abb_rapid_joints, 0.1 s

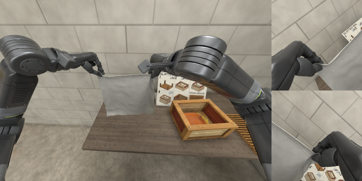R joints 92 30 -55 125 46 -98 63, 456 -50 432, 46 11 -88, 85 22 48, 0, tips 16 42 124, 24 51 126, 3 45 124, -10 43 56, -22 42 51. L joints 69 50 -25 124 64 -84 36, 467 187 431, 41 -25 -88, -83 30 -48, 0, tips 16 -39 125, 25 -49 125, 6 -47 126, -11 -43 56, -22 -42 51. Torso joints 312. Base. Head 3 35. Camera 93 6 617, 80 4 -60, 5 -100 0
T_ROB_R: MoveAbsJ [92.1,30.0,-54.9,124.9,45.8,-98.4,62.8], vmax, fine, tool0;
T_ROB_R: g_MoveTo 0.0;
T_ROB_R: Set_thumb [16.1,42.2,124.2];
T_ROB_R: Set_index [24.4,51.0,126.0];
T_ROB_R: Set_middle [2.9,44.8,124.4];
T_ROB_R: Set_ring [-10.0,43.1,55.7];
T_ROB_R: Set_little [-21.9,41.8,50.9];
T_ROB_L: MoveAbsJ [69.4,49.5,-24.9,123.6,63.6,-83.7,35.9], vmax, fine, tool0;
T_ROB_L: g_MoveTo 0.0;
T_ROB_L: Set_thumb [15.7,-39.2,125.3];
T_ROB_L: Set_index [24.7,-49.2,125.4];
T_ROB_L: Set_middle [5.7,-47.3,125.5];
T_ROB_L: Set_ring [-10.5,-42.8,56.4];
T_ROB_L: Set_little [-22.1,-41.8,51.1];
Set_torso [311.6];
Set_base [0.0,0.0,0.0];
Set_head [2.9,35.4];

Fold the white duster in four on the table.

T_ROB_R: MoveAbsJ [92.4,29.1,-53.2,125.4,45.6,-100.4,62.2], vmax, fine, tool0;
T_ROB_R: Set_thumb [17.3,61.8,115.6];
T_ROB_R: Set_index [20.6,38.8,120.5];
T_ROB_R: Set_middle [4.5,37.4,119.5];
T_ROB_R: Set_ring [-10.0,42.7,55.7];
T_ROB_R: Set_little [-21.5,41.7,51.1];
T_ROB_L: MoveAbsJ [71.0,49.6,-24.4,124.0,64.3,-84.7,36.2], vmax, fine, tool0;
T_ROB_L: Set_thumb [17.0,-62.7,115.7];
T_ROB_L: Set_index [20.2,-37.5,120.5];
T_ROB_L: Set_middle [4.9,-37.2,119.4];
T_ROB_L: Set_ring [-10.7,-43.0,56.3];
T_ROB_L: Set_little [-21.7,-41.7,51.0];
Set_torso [286.8];
Set_head [3.0,35.4];
